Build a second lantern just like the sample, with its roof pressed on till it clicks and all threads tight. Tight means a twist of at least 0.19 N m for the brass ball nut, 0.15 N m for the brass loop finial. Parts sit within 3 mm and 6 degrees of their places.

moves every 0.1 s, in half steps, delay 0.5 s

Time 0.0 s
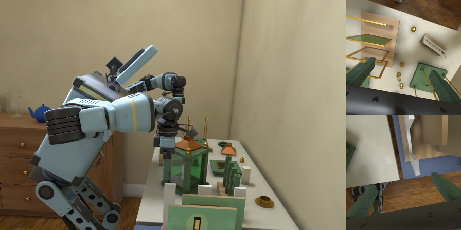C514 R500599451500600500504500400110e431554418 L511598631500600500495500600110e460554688

hold
R500496500 L500494500e504506500
R500482500e496478502 L500482500e508514501
R500466500500500498500e492456505 L500468500500500498500e510510499
R500454500e490442505 L500454500e510500497
R498444500e493434507 L498442500e509488493
R498450500500500500500e493436507 L500448500e503480494
R500456500e492442505 L500458500500500498500e499476494
R500460500500500498500e494442505 L500460500e497472494
R500454500e493436507 L498454500e497466492
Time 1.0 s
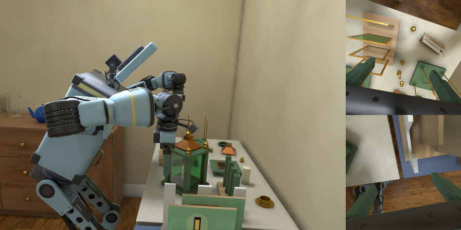C514 R500592451502600500504500400110e430546418 L511591631501600500495500600110e462556688

R500456500e493436507 L500454500e497466492
R498460500e495438507 L500460500e495468490
R500458500e493434509 L500458500e493466491
R500458498e495434511 L500460500e491466489
R500466500e497436512 L500466500e491470487
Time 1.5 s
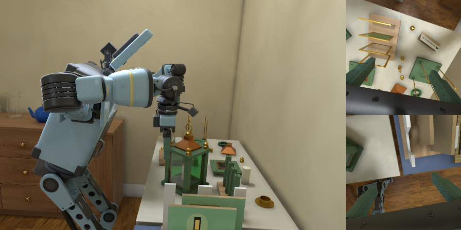C514 R500581451502600500504500400110e428532420 L511579631502600500495500600110e462550687

R500474500500500502500e499438514 L502476500e489474485
R502492500500500504500e505452514 L502494500500500502500e491488485
R504504500 L504508500500500504500e499504490
R502508500 Le504510496
hold
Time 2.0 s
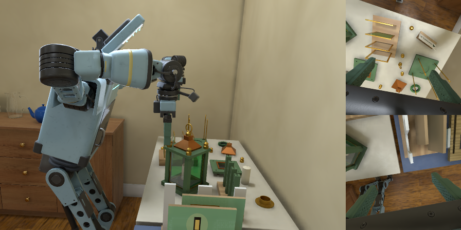C514 R499569451502600500504500400110e427515422 L510567631501600500495500600110e461541684

hold
hold
hold
Le494480505
Le491464507
